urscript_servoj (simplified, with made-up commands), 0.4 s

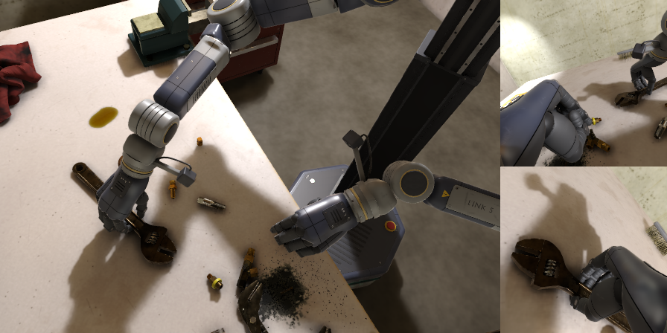R joints 54 63 -77 60 53 -49 12, 635 -399 15, 0 0 -100, 100 -10 0, 20, tips 16 27 124, 20 61 126, 4 61 125, -12 61 122, -28 57 109. L joints 18 58 -89 94 3 -46 85, 526 -131 125, 28 -50 -82, -86 24 -44, 0, tips 21 -44 80, 17 -47 124, 6 -44 75, -10 -40 66, -23 -39 59. Torso joints 654. Camera 796 -78 773, -47 -22 -86, -54 84 8
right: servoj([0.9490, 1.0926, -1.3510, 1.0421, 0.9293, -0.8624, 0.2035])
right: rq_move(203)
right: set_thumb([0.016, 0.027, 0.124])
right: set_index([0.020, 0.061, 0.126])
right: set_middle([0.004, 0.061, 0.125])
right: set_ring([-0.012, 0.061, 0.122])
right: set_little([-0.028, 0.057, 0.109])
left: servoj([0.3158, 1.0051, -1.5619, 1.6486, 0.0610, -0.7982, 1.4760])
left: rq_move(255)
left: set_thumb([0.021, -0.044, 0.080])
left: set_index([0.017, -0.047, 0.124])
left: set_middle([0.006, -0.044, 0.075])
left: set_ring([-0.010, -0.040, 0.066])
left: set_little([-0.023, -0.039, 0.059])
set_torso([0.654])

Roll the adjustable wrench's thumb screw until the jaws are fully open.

right: servoj([0.9663, 1.1143, -1.3423, 1.1240, 0.9301, -0.9271, 0.2182])
right: rq_move(243)
right: set_thumb([0.019, 0.063, 0.109])
right: set_index([0.020, 0.040, 0.118])
right: set_middle([0.005, 0.051, 0.121])
right: set_ring([-0.012, 0.057, 0.120])
right: set_little([-0.028, 0.056, 0.109])
left: servoj([0.2385, 0.9489, -1.5215, 1.5186, -0.0361, -0.6951, 1.5104])
left: set_thumb([0.021, -0.045, 0.081])
left: set_index([0.017, -0.047, 0.125])
left: set_little([-0.022, -0.039, 0.059])
